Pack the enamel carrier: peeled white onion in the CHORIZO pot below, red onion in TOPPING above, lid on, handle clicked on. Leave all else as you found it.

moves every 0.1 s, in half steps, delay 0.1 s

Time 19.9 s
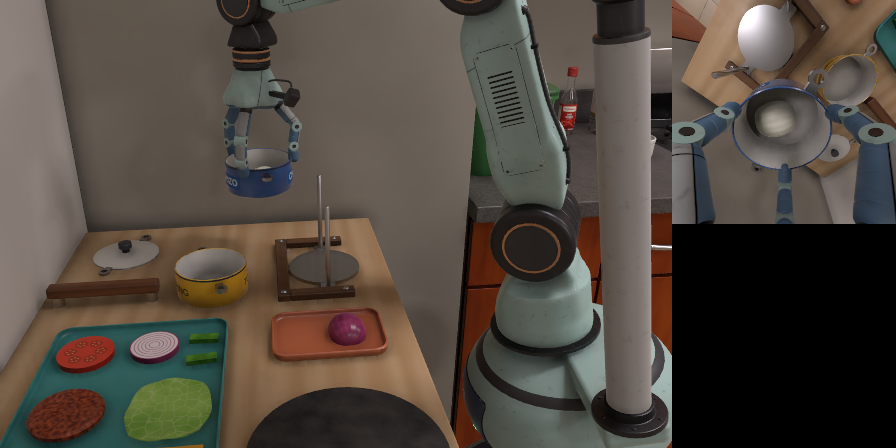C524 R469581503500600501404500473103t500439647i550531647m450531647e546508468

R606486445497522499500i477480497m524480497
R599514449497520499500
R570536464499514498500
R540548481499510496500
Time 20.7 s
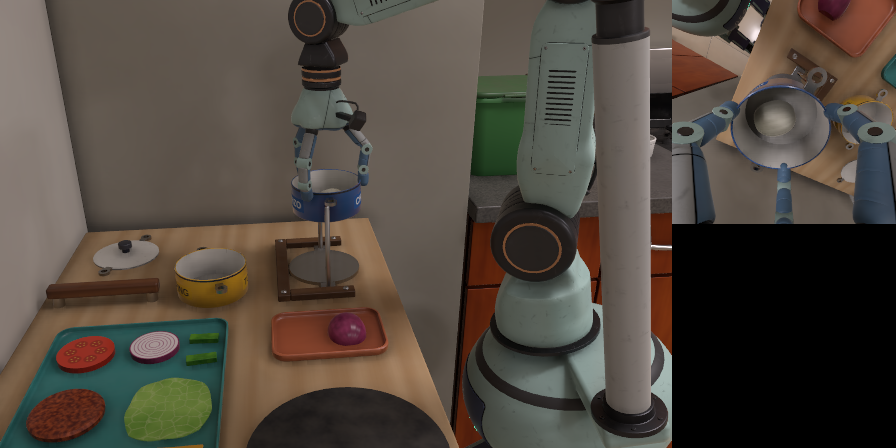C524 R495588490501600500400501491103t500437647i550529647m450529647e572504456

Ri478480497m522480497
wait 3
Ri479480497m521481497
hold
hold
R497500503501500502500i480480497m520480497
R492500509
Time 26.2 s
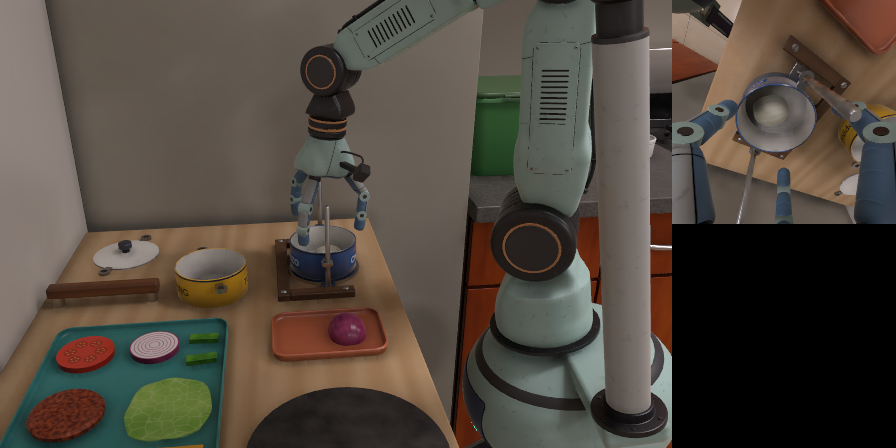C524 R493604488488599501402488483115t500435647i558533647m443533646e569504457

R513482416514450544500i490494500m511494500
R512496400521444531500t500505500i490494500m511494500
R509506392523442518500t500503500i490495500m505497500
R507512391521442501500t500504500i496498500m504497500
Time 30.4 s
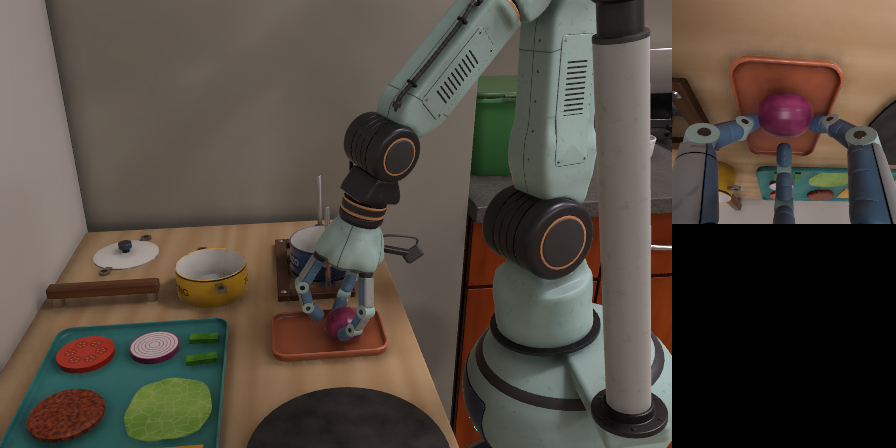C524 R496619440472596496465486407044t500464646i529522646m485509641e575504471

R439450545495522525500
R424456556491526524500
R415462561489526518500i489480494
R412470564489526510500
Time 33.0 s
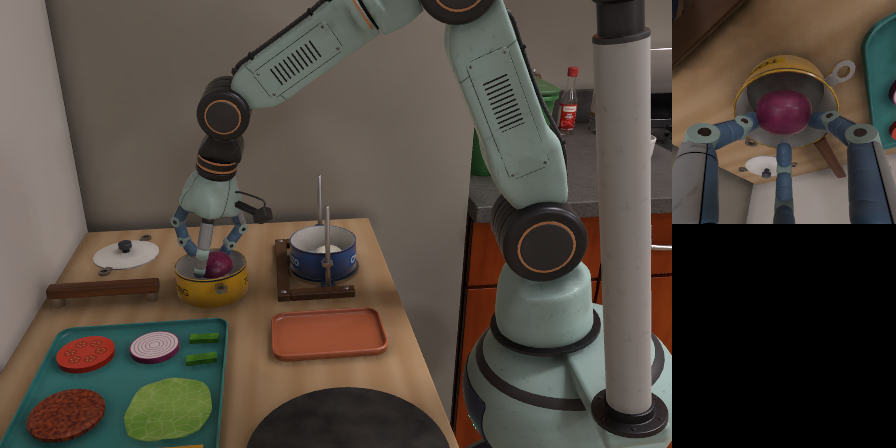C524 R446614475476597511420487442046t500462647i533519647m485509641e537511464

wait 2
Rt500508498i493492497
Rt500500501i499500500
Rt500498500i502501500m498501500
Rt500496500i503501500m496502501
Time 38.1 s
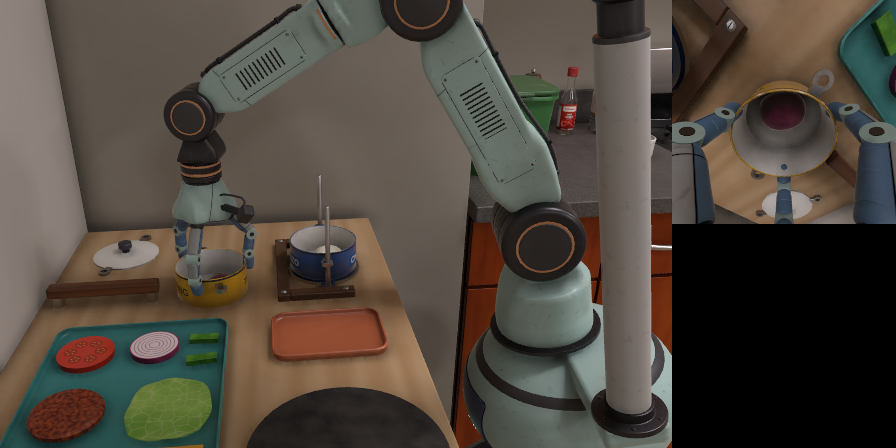C524 R449618473500600500407500464104t500440647i552530647m448530647e527516466

R509460503
R525440511500506500500
R544426517500508500500
R558418523500510500500
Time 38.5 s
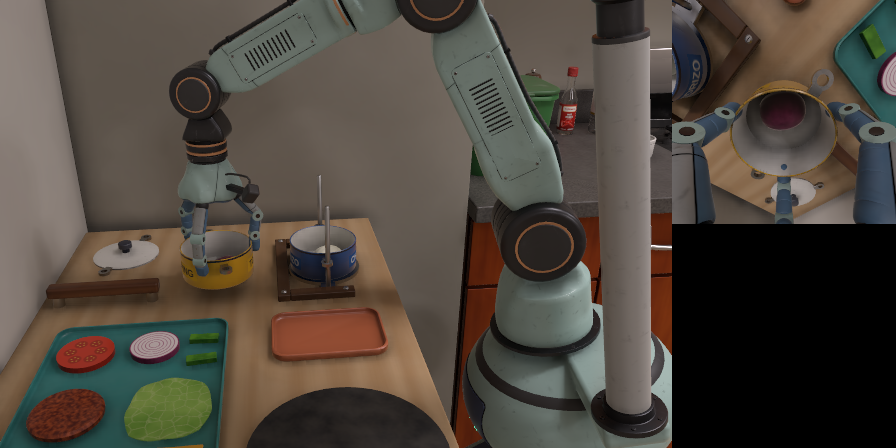C524 R453608475500600500405500467104t500440647i552530647m449530647e532514466

R569418526500512500500
R577422530500512500500
R580428533499512498500
R584434534499514498500
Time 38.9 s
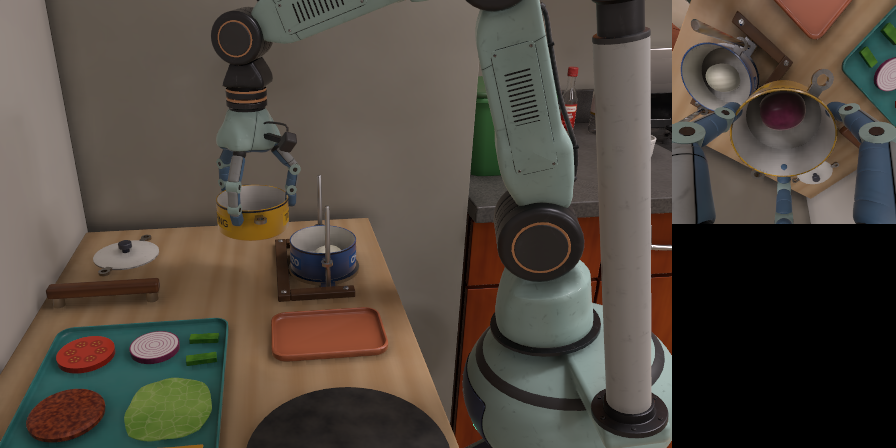C524 R468591481499600500403499475104t500440647i552530647m449530647e550507464

R589444534501516497500
R590464536501516497500
R583486534499514498500
R558514523499510498500i473482497m526484497
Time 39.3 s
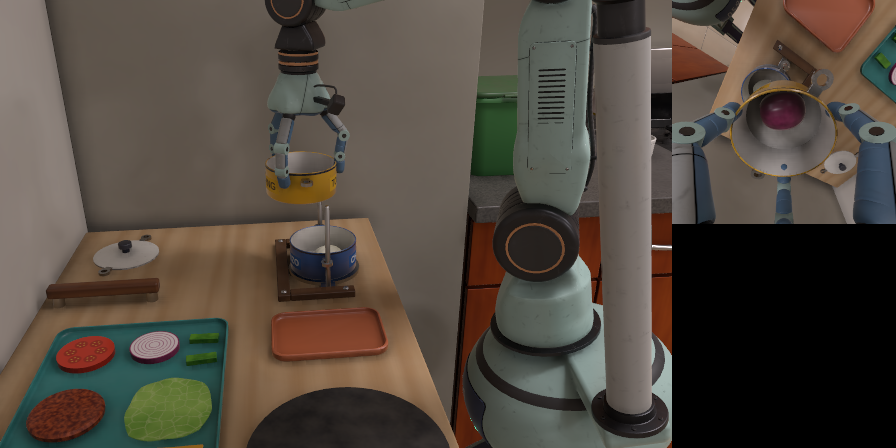C524 R488581489499600500401499487104t500440647i552530647m449530647e567504459

R532534513501506497500
R513532506501504497500
R503520503
R500508500
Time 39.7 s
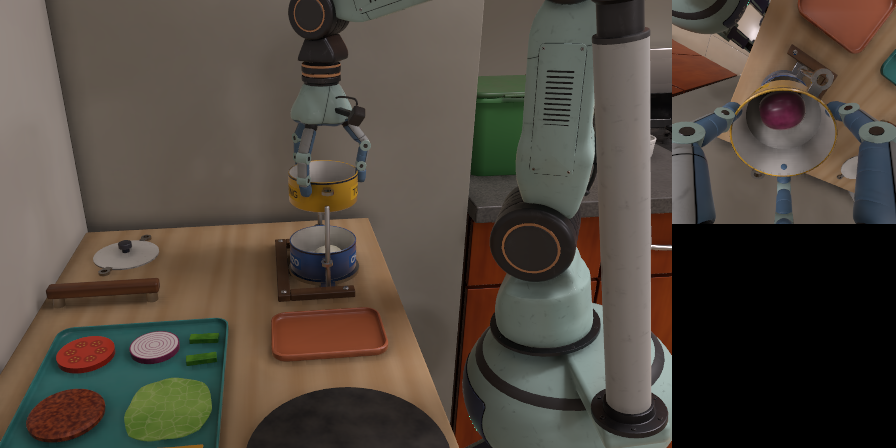C524 R494587491500600500400500491104t500440647i553529647m449530647e572504456

hold
R502500499
hold
hold
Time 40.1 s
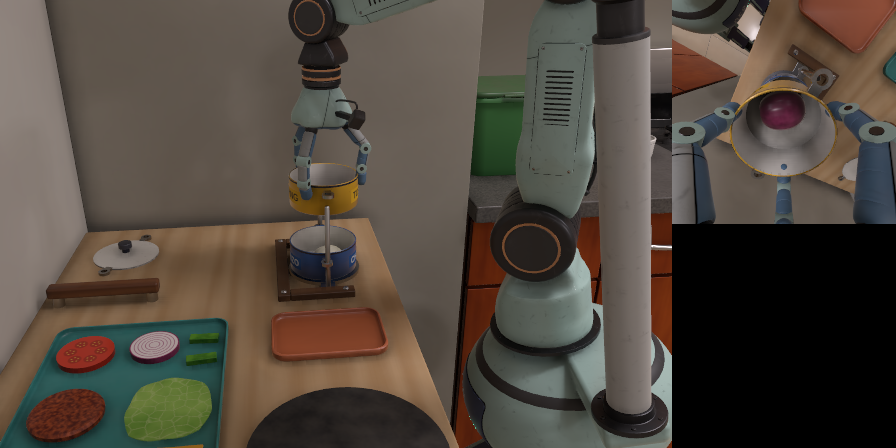C524 R494587491500600500400500491104t500440647i553529647m449530647e571504456

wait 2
R498510501
R496518501
R498518501
R500512500
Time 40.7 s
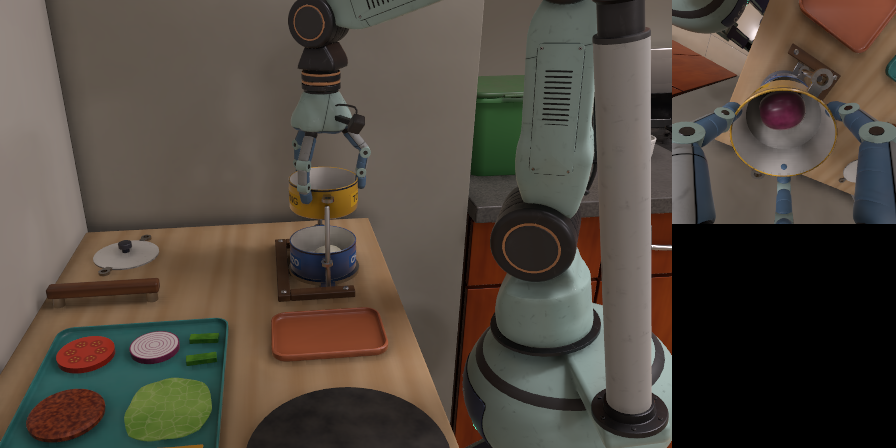C524 R494590492500600500400500491104t500440647i553529647m449530647e570504456

R500510500
R500508500
R500506500
hold
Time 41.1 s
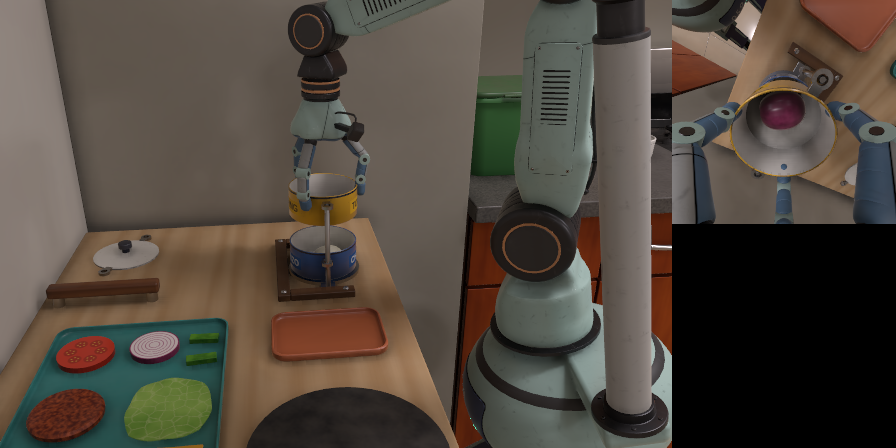C524 R494592492500600500400500491104t500440647i553529647m449530647e570504457

hold
hold
R500516500
R500534500m525483498
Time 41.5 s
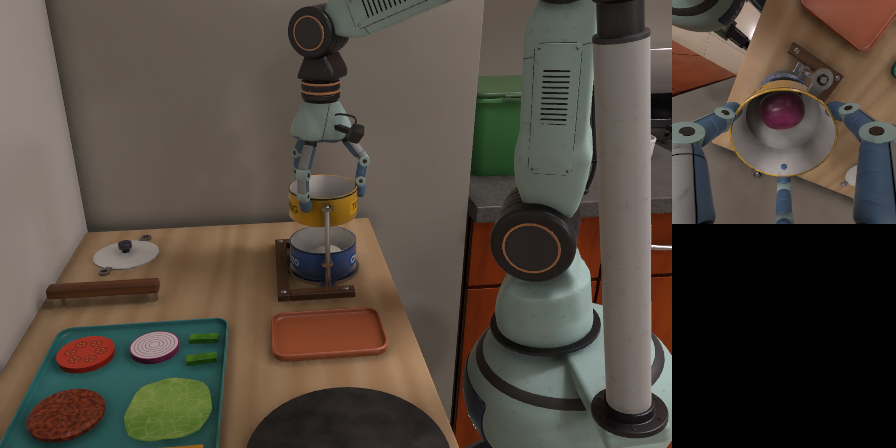C524 R494593492500600500400500491104t500440647i553529647m449530647e570504457

R500544500
R500542500
R500532500
R500520500t500517500i480486499m519488499
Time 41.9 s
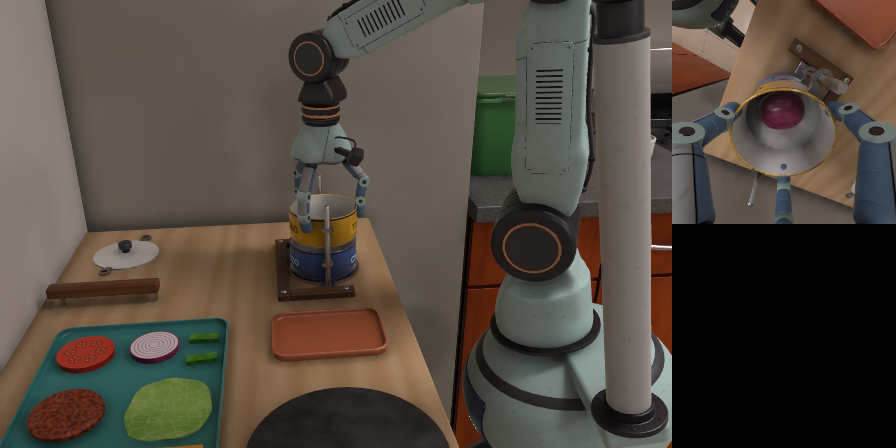C524 R494602492500600500400500491104t500439647i552529647m449529647e567504458

R500510500t500506500i493495500m507496500
Rt500499500i501501500m499501500
Rt500497500i503502500m497501500
Rt500495500i504502500m496502500
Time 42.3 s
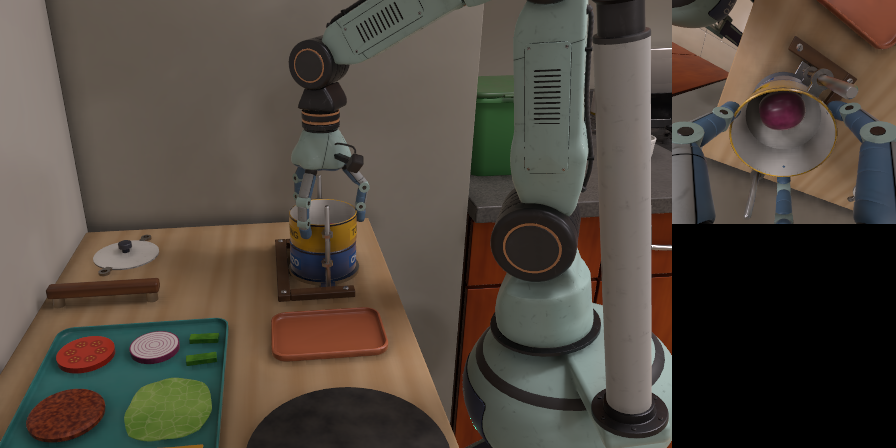C524 R494604492500600500400500491107t500438647i554530647m447530647e566504459

Rt500494500i505503500m495503500
Rt500497500i502502500m497502500
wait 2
Ri500500499
hold
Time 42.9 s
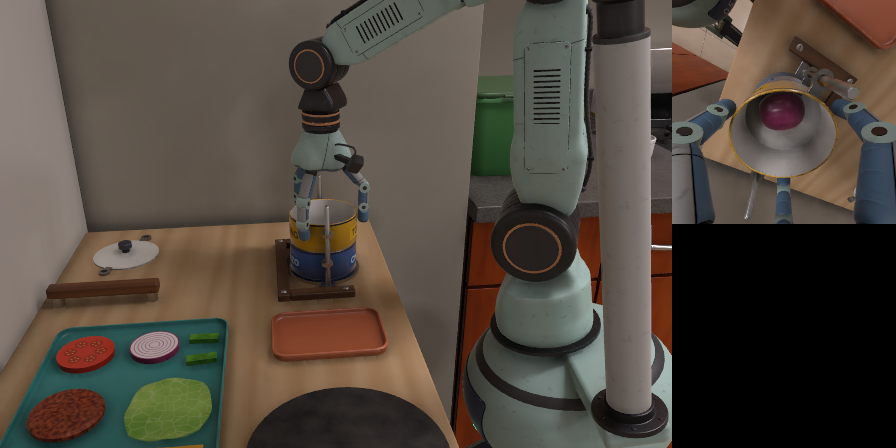C524 R494604492500600500400500491117t500433647i557533647m443533647e566504459

Rt500501500
hold
R500498500
R500482500
R498460501501502502500m500501499
R488440502504504513500
R472430503507504529500t500506499i494497500m504498499
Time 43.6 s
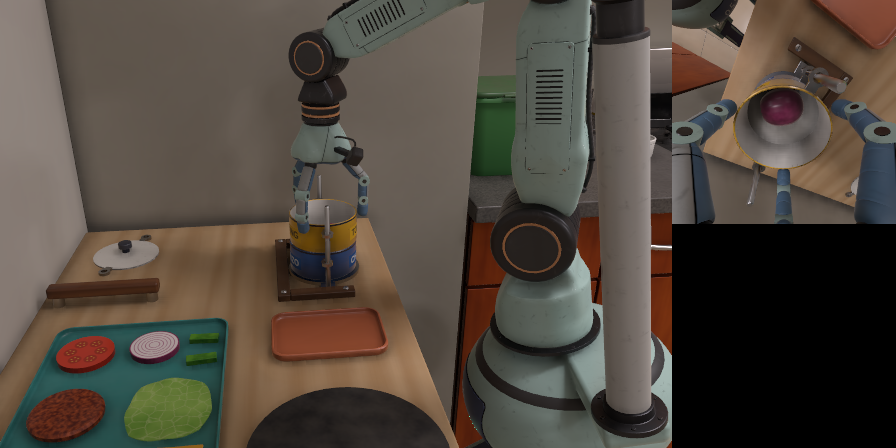C524 R493600492499600500400499492116t500434647i558533646m443533647e568504458

R442444508510508543500t500512500i489494500m510494500
R414466513512510549500i489494500m511493500
R396486517510510545500t500507500i489494500m511493500
R392498516506512538500t500504500i489494500m511494500
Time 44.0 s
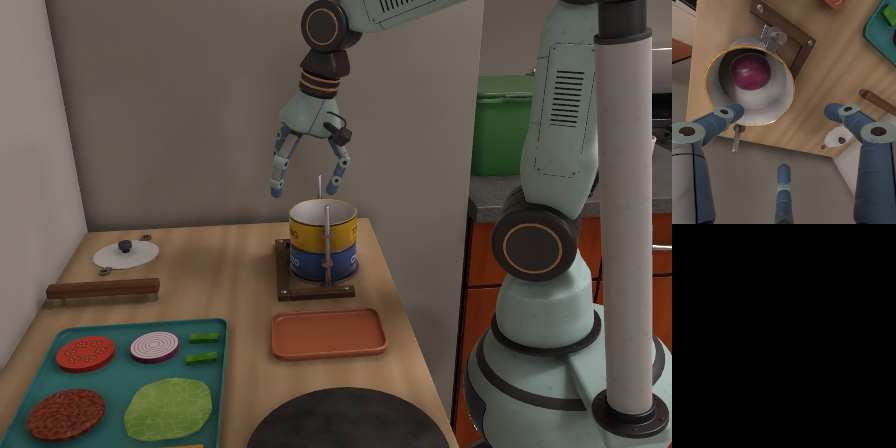C524 R480588494471595508404471496097t500444647i549528646m451528646e575504455

R390508517503510528500t500504500i489494500m511494500
R390514517500510521500t500506500i490494500m511494500
R390520517497510511500t500508500i490494500m510494500
R390524517495510504500t500511500i490494500m510494500
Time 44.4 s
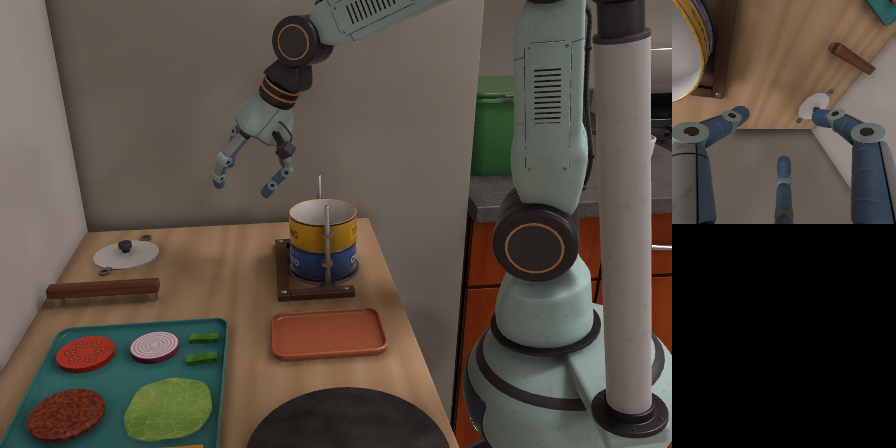C524 R456588498453587514412452503074t500449647i537521646m463521646e563505460

R390528517494508496500t500512500i490494500m509495500
R390532517492508488500t500512500i496497500m504498500
R390538517489510480500t500512500i496498500m504498500
R394540518488510475500t500503499i496497499m505497499
